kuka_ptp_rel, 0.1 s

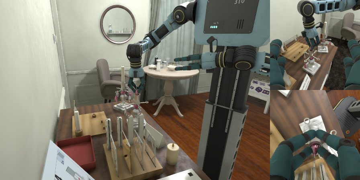R joints -19 59 -4 121 52 -96 -101, 295 -364 1008, -15 -7 -99, -62 78 4, 0, tips 19 -5 131, 19 8 131, -19 12 131, -19 -13 131. L joints 2 36 -50 134 -110 34 -134, 267 -98 1188, 7 -98 -17, -100 -8 0, 112, tips 19 66 131, 19 -66 131, -19 -66 131, -19 66 131. Torso joints 921. Base. Camera 926 262 1306, -66 -68 -32, -71 70 0

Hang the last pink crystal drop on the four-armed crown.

R: PTP_REL {A1 -0.34, A2 0.29, A3 2.19, A4 0.62, A5 1.51, A6 -1.36, A7 1.64}
